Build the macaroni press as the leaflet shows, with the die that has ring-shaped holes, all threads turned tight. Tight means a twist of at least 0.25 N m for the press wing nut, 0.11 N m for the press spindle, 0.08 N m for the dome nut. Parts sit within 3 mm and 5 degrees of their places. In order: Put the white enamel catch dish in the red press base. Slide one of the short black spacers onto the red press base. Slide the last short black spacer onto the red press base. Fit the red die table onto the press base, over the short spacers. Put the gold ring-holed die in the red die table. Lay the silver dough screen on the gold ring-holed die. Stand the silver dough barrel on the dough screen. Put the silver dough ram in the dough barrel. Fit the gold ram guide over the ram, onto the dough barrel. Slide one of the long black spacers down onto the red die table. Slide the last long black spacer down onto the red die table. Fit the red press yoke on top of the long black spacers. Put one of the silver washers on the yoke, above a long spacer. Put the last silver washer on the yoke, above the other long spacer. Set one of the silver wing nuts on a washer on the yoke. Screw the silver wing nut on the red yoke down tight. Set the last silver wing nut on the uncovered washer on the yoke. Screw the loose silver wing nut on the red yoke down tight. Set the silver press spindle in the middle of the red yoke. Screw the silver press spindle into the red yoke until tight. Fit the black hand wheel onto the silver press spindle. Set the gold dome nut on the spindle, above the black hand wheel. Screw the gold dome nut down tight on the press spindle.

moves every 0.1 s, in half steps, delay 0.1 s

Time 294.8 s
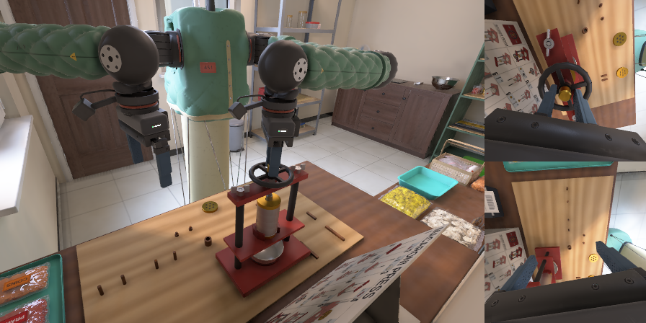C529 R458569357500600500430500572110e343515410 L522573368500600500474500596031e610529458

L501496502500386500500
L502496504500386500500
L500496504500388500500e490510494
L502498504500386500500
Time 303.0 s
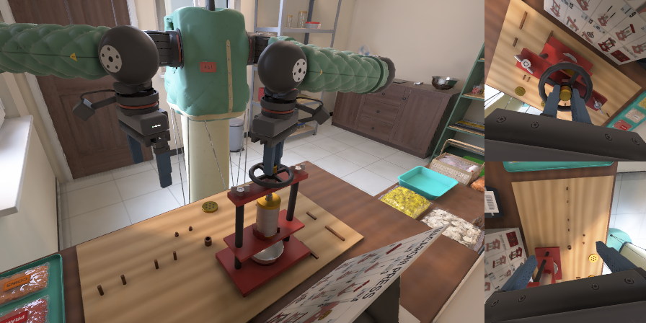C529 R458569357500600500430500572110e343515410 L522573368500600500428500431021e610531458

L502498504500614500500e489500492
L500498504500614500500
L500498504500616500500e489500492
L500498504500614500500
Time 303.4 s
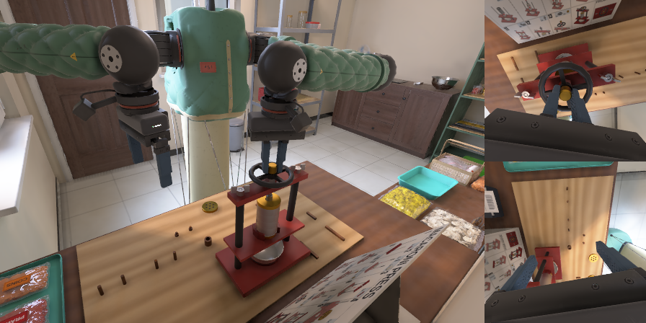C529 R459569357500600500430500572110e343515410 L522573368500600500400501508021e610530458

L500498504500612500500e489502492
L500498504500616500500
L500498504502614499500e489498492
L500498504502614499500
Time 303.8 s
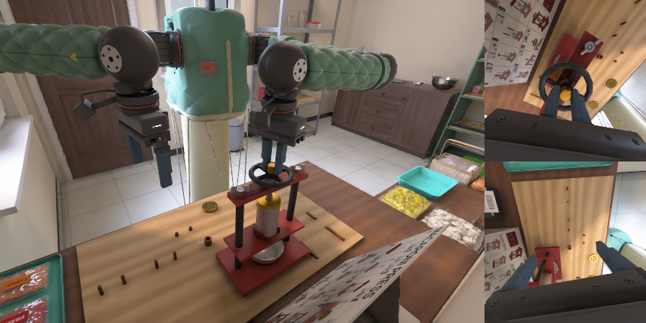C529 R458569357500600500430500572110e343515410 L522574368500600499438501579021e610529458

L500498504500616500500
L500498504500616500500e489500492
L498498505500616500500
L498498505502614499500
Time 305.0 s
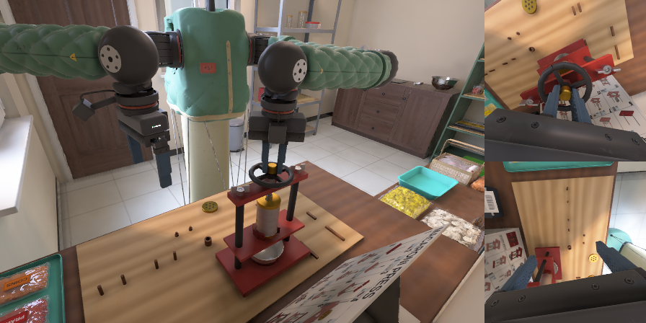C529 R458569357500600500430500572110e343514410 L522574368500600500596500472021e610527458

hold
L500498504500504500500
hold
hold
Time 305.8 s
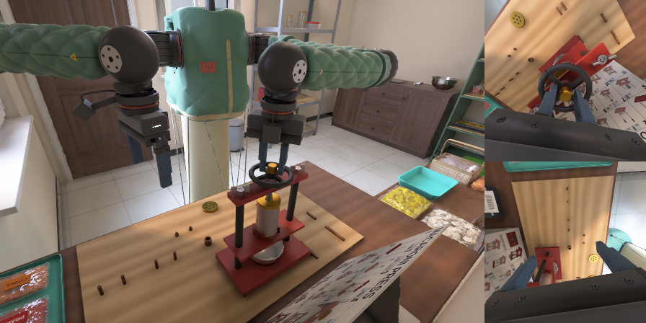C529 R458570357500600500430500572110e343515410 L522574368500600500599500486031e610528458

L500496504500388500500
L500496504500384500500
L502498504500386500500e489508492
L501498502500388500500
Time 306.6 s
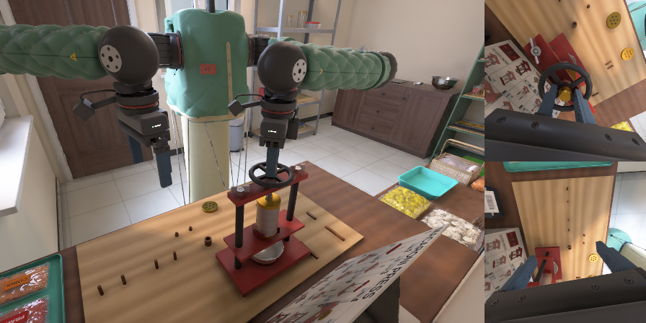C529 R458569357500600500430500572110e343516410 L522574368500600500505500600031e610529458

L502496504500386500500
L502498504500386500500
L501496502500384500500e490506494
L501496502500386500500
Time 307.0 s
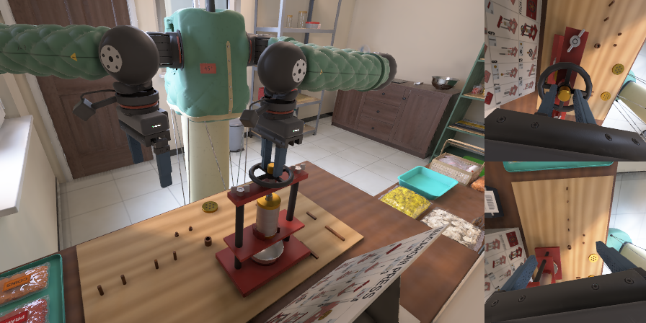C529 R458569357500600500430500572110e343515410 L522574368500600500429500570031e610529458

L502496504500386500500
L502498504500386500500
L502496504500386500500e490512494
L502498504498388501500
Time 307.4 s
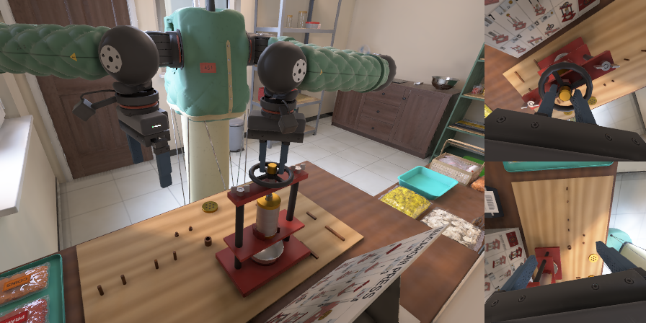C529 R458569357500600500430500572110e343515410 L522574368500600500400500495031e610531458

L502498504498392501500e489506492
L500496504500432500500
L500496504500474500500
hold
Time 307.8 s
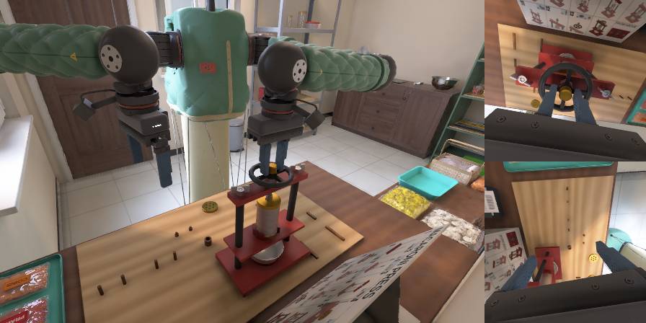C529 R458569357500600500430500572110e343515410 L522574368500600500416500446031e610531458

L501498502500500500469
L501496502
hold
L502496504
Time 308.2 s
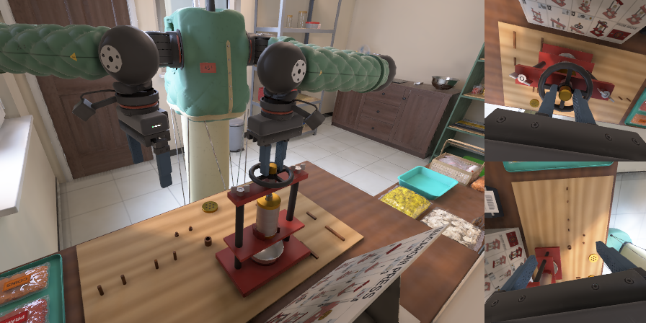C529 R458569357500600500430500572110e343515410 L522574368501600500416501446021e610531458

hold
hold
L502496504500508500500
L502496504500546500500
L502496504500588500500
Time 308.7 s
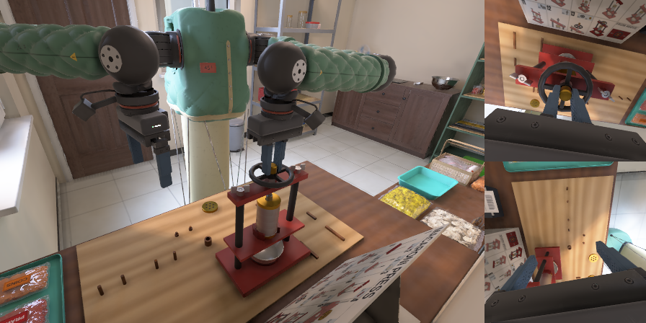C529 R458569357500600500430500572110e343515410 L522574368500600500413500451020e610531458

L502496504500610500500e489500492
L501496502500616500500
L499496503500614500500
L499496503500616500500e489498492
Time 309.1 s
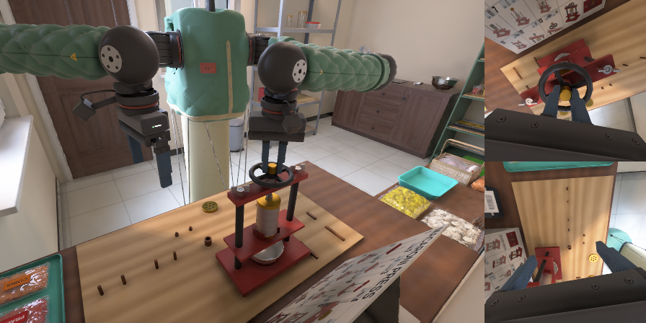C529 R459569357500600500430500572110e343515410 L522574368500600500404500528020e610530458

L499496503500612500500
L499496503500616500500
L499498503500614500500e490504494
L499498503500614500500
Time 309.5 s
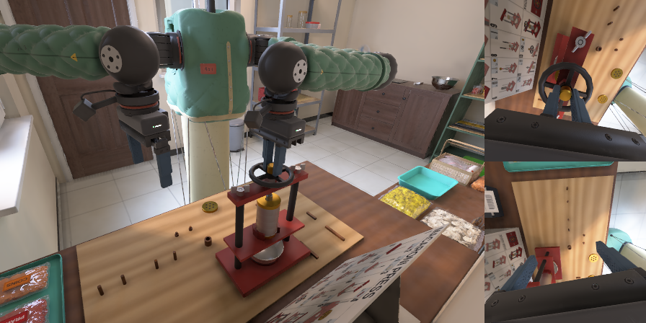C529 R459569357500600500430500572110e343515410 L522574368500600500456500590020e610529458

L498498505500616500500
L498498505500614500500e489504492
L498498505500614500500
L498498505500614500500e489500492
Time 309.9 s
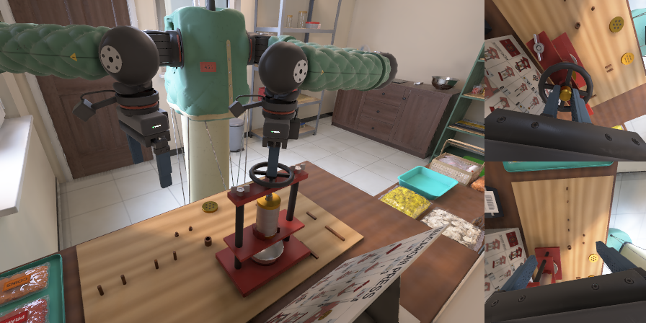C529 R458570357500600500430500572110e343515410 L522574368500600500537500593021e611528458

L498498505500616500500
L498498505500616500500
L499498507502618499500e486504489
L501498506500610500500
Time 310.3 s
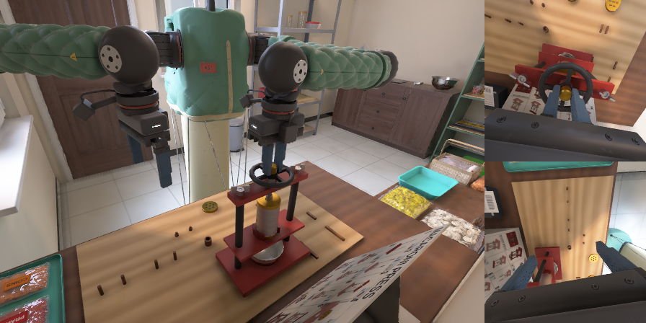C529 R458569357500600500430500572110e343515410 L522574368500600500594500535021e610528458

L501498502500582500500
L501498502500550500500
L499498503500522500500
hold
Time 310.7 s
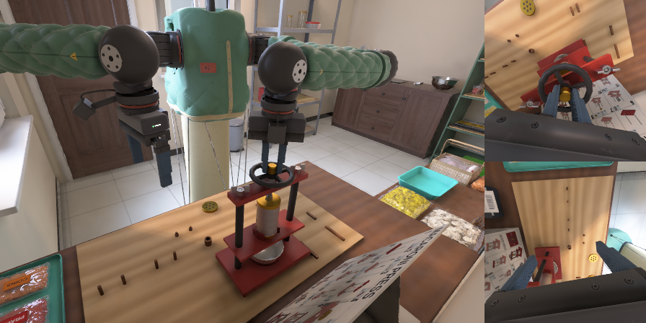C529 R459569357500600500430500572110e343515410 L522574368500600500599500485021e610528458

hold
L499498503500500500511
hold
hold
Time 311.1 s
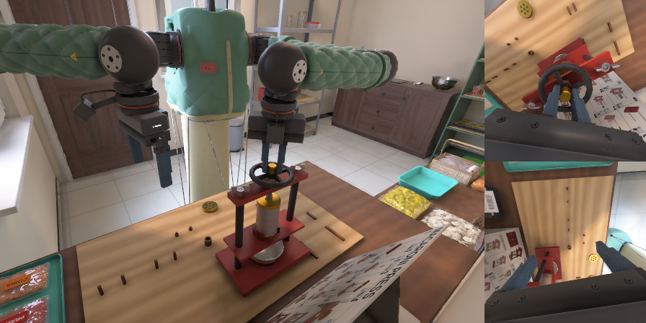C529 R458569357500600500430500572110e343515410 L522574368500600500599500484032e610528458

L502498504
hold
hold
hold
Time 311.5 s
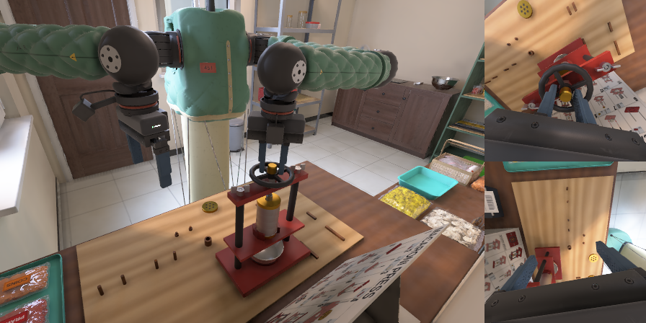C529 R458569357500600500430500572110e343515410 L522574368500600500599500484032e610528458

hold
L502476504
L504454505500500500520e492480493
L522444518e507472505
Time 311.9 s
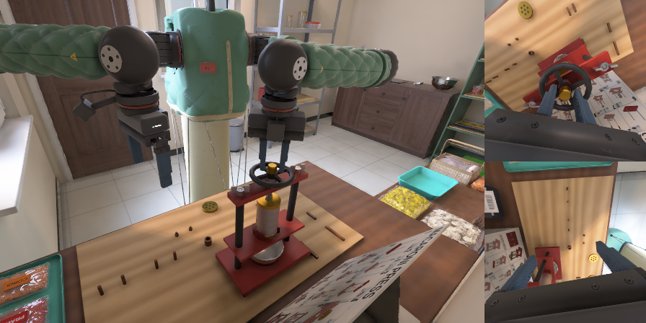C529 R458569357500600500430500572110e343515410 L522570368500600500599500484033e611525458

L544446536500500500540
L567456550500500500527
L576466556501500502525
L579478557
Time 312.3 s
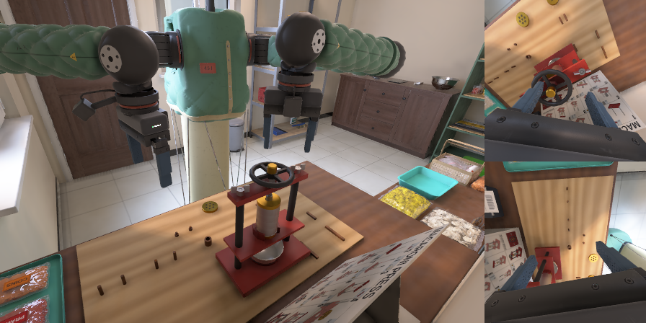C529 R459569357500600500430500572110e343515409 L534561377500600500599500484098e621522468

L575484557500500500510e552500552
L571488554
L564490549
L548496539
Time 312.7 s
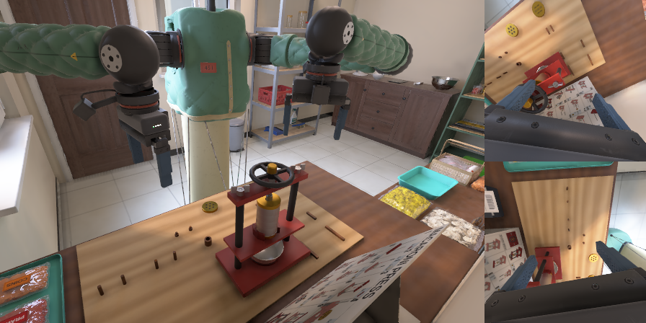C529 R458569357500600500430500572110e343515410 L549559387500600500599500484108e633521480

L534498528
L516498514
hold
hold
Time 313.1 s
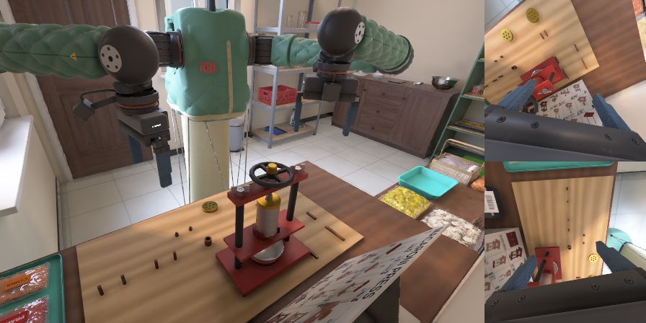C529 R458569357500600500430500572110e343515410 L553559391500600500599500484108e637522484

hold
hold
hold
hold
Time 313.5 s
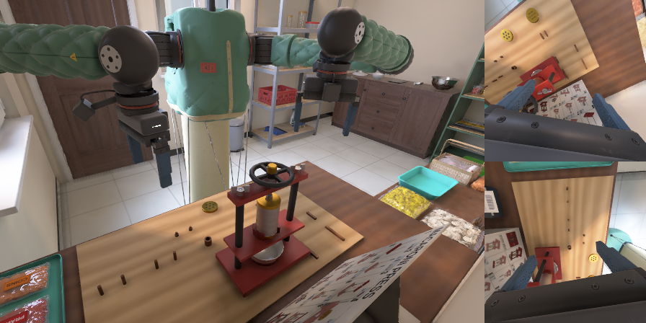C529 R458569357500600500430500572110e343515410 L553559391500600500599500484108e637522484

hold
hold
hold
hold
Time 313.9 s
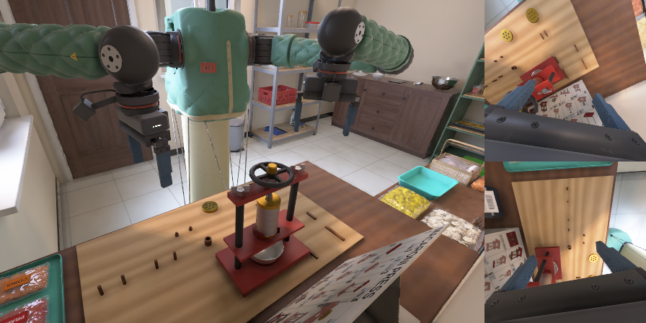C529 R458569357500600500430500572110e343515410 L553559391500600500599500484108e637522484

done
